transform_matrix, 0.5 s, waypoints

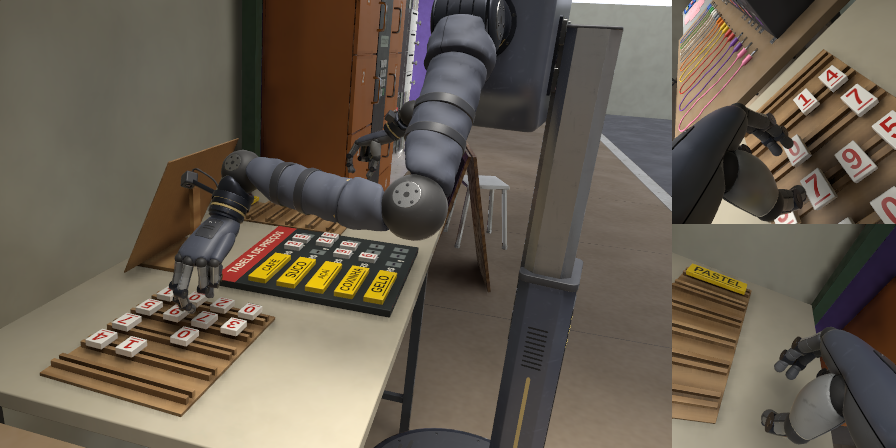R 459 -298 979, 11 21 -97, 99 -9 10, 43, tips 15 18 125, 24 75 126, 6 76 125, -10 40 66, -22 39 59. L 388 515 926, 0 0 -100, 1 -100 0, 42, tips 15 -18 124, 24 -75 126, 6 -75 125, -10 -40 66, -22 -39 59. Base. Camera -164 1169 1344, 40 -86 -32, -89 -44 6
right matrix: 0.071 0.991 0.115 0.459 0.973 -0.094 0.212 -0.298 0.221 0.096 -0.971 0.979; gripper: 0.043; thumb: 0.015 0.018 0.125; index: 0.024 0.075 0.126; middle: 0.006 0.076 0.125; ring: -0.010 0.040 0.066; little: -0.022 0.039 0.059
left matrix: 1.000 0.011 0.002 0.388 0.011 -1.000 0.001 0.515 0.002 -0.001 -1.000 0.926; gripper: 0.042; thumb: 0.015 -0.018 0.124; index: 0.024 -0.075 0.126; middle: 0.006 -0.075 0.125; ring: -0.010 -0.040 0.066; little: -0.022 -0.039 0.059
base: 0.000 0.000 0.000

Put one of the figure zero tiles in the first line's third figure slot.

right matrix: 0.071 0.991 0.115 0.460 0.973 -0.094 0.212 -0.298 0.221 0.097 -0.971 0.979; little: -0.021 0.039 0.060
left matrix: 0.992 0.125 0.000 0.384 0.125 -0.992 -0.003 0.555 -0.001 0.003 -1.000 0.902; gripper: 0.041; index: 0.024 -0.074 0.126; middle: 0.006 -0.074 0.125
